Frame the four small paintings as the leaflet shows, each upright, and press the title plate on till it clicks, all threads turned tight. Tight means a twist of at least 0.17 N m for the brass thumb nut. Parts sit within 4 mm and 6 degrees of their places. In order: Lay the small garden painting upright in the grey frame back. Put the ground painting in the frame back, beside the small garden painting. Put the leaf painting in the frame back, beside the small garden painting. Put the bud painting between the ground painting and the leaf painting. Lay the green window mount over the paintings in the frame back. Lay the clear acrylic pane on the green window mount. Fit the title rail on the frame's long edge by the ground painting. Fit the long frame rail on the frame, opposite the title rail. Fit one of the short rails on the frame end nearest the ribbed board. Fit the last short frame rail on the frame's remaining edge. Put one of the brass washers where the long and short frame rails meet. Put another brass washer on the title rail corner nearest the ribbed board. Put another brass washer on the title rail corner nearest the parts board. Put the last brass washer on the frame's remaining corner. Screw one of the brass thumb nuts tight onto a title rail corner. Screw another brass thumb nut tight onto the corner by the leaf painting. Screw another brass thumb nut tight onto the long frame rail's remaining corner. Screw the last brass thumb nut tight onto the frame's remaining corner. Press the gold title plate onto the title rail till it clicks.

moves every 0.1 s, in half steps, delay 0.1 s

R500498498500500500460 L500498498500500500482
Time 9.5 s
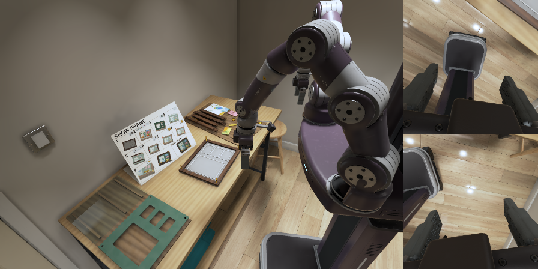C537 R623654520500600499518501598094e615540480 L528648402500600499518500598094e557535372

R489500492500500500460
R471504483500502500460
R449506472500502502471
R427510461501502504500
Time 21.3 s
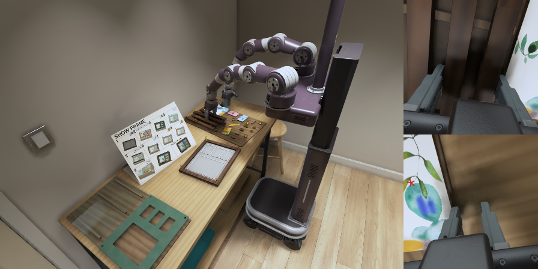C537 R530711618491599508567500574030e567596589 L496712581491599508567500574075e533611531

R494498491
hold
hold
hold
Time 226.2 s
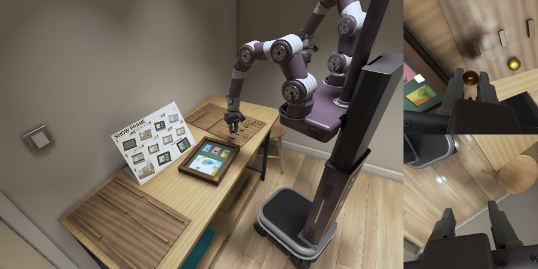C537 R637638568500600500452500588050e652525528 L527695508501600501596499530023e546573488

L415500437
Re500498500 L415498439498502502500e460516454
L415498439
L415498439
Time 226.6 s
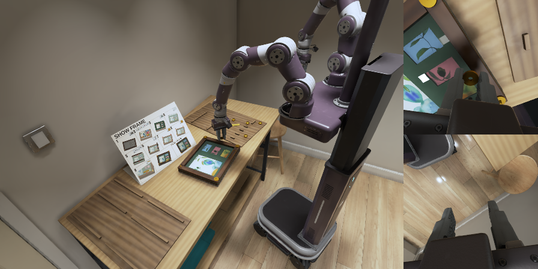C537 R637638568500600500452500588050e652525528 L508695495501600501596499529023e535575478

L415498439
L415498439
L415498441498502502500
L415498441
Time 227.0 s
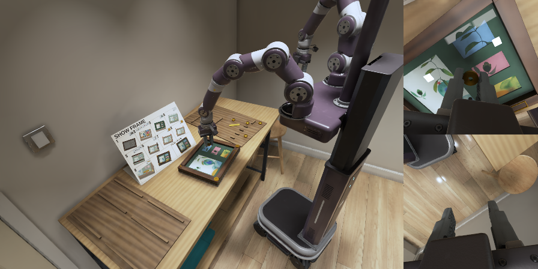C537 R637638568500600500452500588050e652525528 L489695482501600501596499529023e526580468

L415498439
L415498439
L417498441
L422498444498502502500
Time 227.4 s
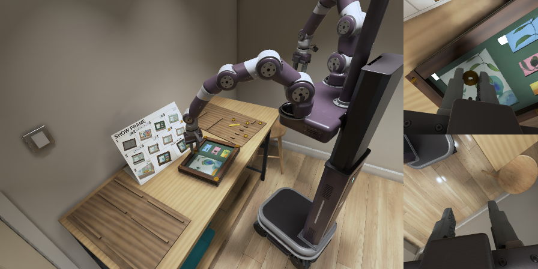C537 R636638567500600500452500588050e652525528 L470695469501600501596499528023e518588460

L431498451
Re500498500 L443502459e474546476
Re500498500 L458506468e477538484
Re500498500 L475512482e486534490
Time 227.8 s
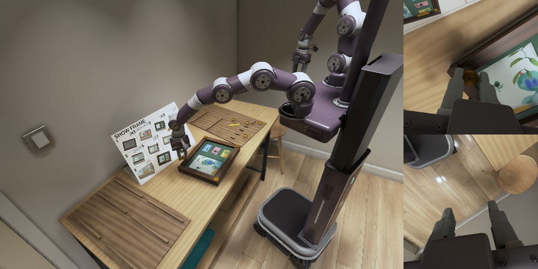C537 R636638567500600500452500588050e652525528 L454696458501600500596499527023e511598454

L489510492
hold
L502498498
hold
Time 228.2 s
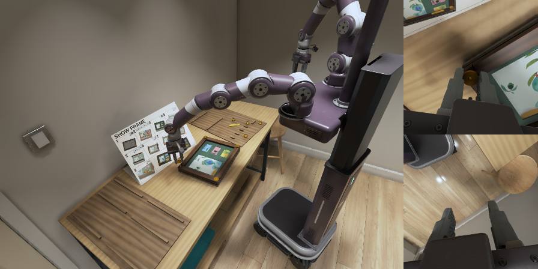C537 R636638567500600500452500588050e652525528 L451698456500600500596500527023e510603452

hold
hold
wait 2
L506496501
hold
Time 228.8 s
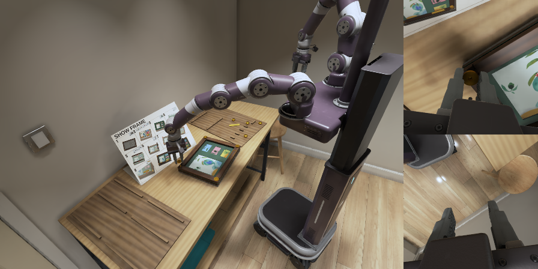C537 R636638567500600500452500588050e652525528 L451698456500600500596500527023e510603452

L504496501
hold
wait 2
L503500495
L505502493
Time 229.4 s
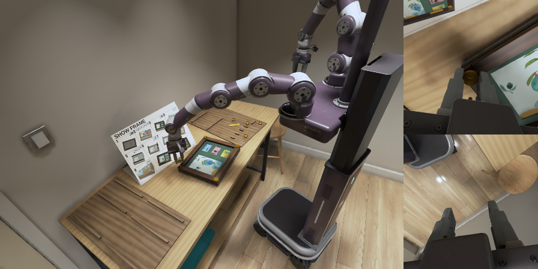C537 R636638567500600500452500588050e652525528 L451698456500600500596500527023e510603452

L505504491
L505504491e495500497
L505506493e497498496
L505504493e499500496
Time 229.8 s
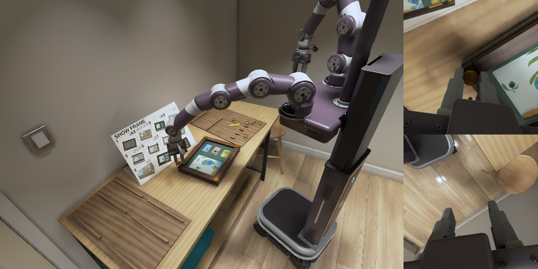C537 R636638567500600500452500588050e652525528 L452700454500600500596500527023e509603451

L505506495e500504498
L504508497e498508498
L504508497
L504508497
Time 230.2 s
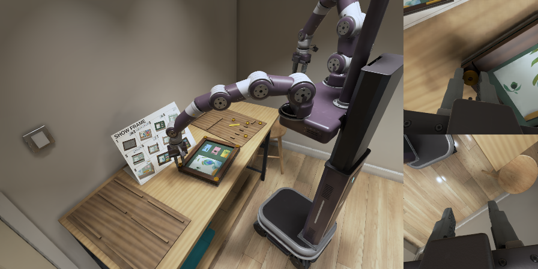C537 R636638567500600500452500588050e652525528 L452702453500600500596500527023e509604451

L502508500
L502508500
L502508500
L502508500
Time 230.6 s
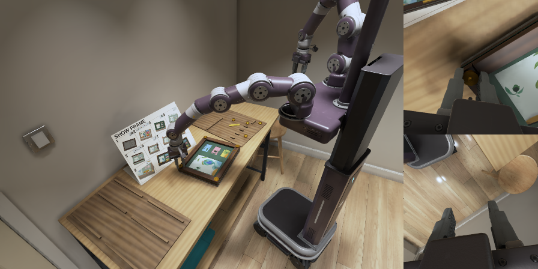C537 R636638567500600500452500588050e652525528 L452704453500600500596500527023e509606451

hold
L502498500
hold
hold
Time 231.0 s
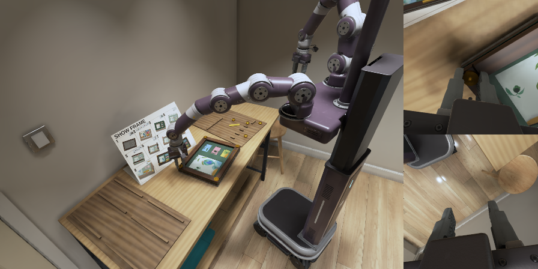C537 R636638567500600500452500588050e652526528 L452705453500600500596500527023e509607451

hold
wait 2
L504498499500500500514
hold
hold
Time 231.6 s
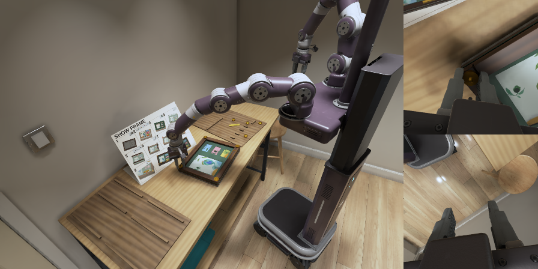C537 R636638567500600500452500588050e652525528 L452705453500600500596500527025e509607451

hold
hold
L502484500
L504464501
L518450513500496500500
